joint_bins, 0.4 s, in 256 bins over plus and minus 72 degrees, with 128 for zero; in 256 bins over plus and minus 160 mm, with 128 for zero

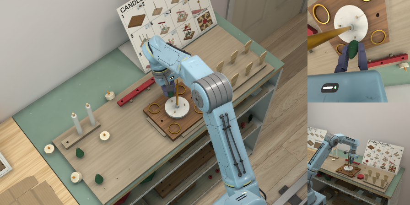R joints 18 37 9 81 -36 99 -28, 563 -111 109, -33 5 -94, 17 99 0, 22. Torso joints 451. Base. Camera -111 452 1400, 44 -32 -84, -65 -76 -5

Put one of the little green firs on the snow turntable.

128 127 128 131 130 125 129 3 128 128 128 128
